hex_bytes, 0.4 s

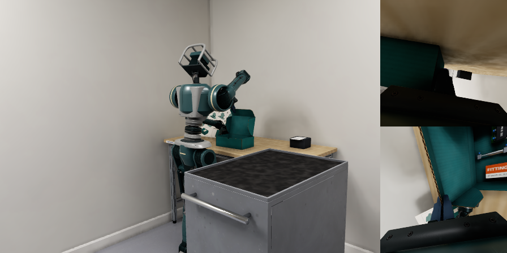R 366 257 2564, 40 82 40, -58 57 -58, 2. L 352 484 2576, 53 46 -71, 80 0 60, 0. Base. Camera 533, 0 14 99, 100 3 0

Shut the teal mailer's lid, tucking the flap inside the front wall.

7FF8258FEBBA8067FDFF2800800800800800800FFF800800800
